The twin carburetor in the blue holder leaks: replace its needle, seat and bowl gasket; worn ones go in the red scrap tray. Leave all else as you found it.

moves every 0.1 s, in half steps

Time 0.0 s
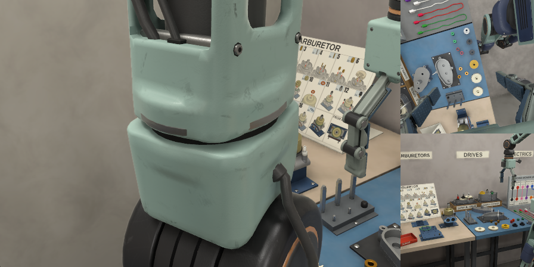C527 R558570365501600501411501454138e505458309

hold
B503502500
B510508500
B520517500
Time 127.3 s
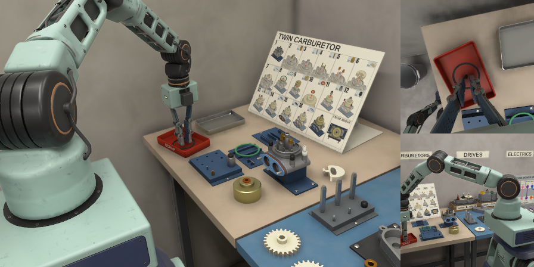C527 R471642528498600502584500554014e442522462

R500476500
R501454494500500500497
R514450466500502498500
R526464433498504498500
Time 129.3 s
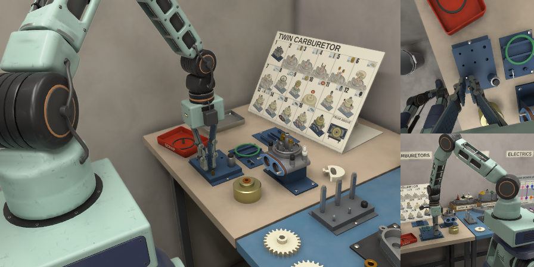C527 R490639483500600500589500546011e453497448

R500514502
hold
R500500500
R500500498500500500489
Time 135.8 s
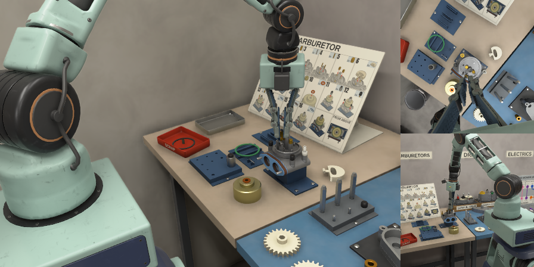C527 R538608466502599510598500481008e470488432

hold
hold
R498516500
R500532500
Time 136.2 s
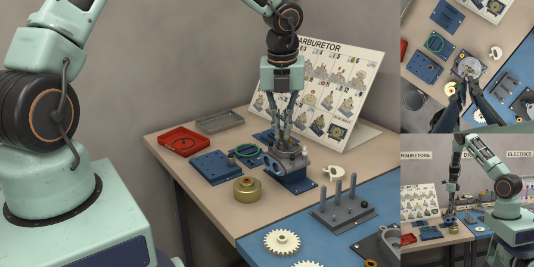C527 R538611466502599510598500481008e471488433

R502534500
R500524500
R498514502
R500512502
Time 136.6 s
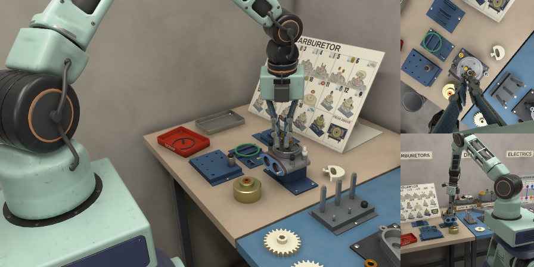C527 R538616466502599510598500482008e473491434

R502512502
R500508502
R500506502
R500508502
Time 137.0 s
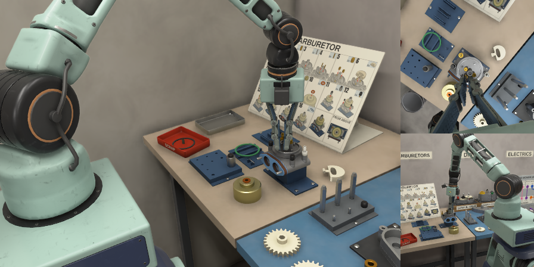C527 R538617466502599510598500482007e473492435

hold
hold
R502504502500492500500
R502504500500486500500
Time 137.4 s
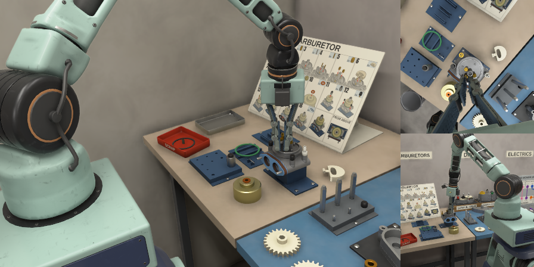C527 R538618466502599510599500485008e474492435

R502504500500490500500
R500502502
hold
hold
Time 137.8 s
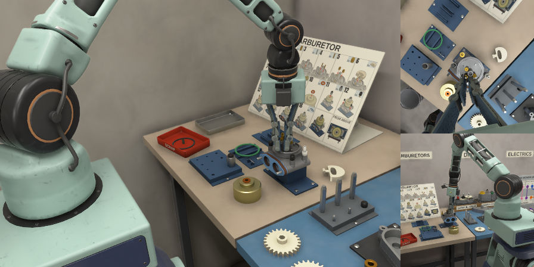C527 R538618466502599510599500488008e474492434

R500502502500498500505
hold
R500502500
R502502496
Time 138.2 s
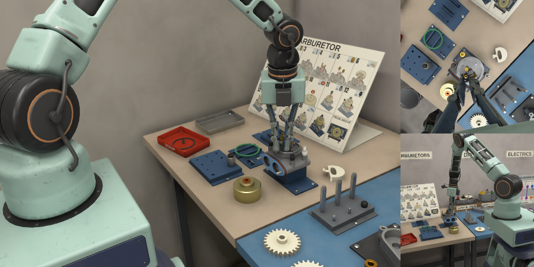C527 R538618466502599510599500488012e474492434

R499494494500498502500
R499480494500498502497
R502470498
R500470498
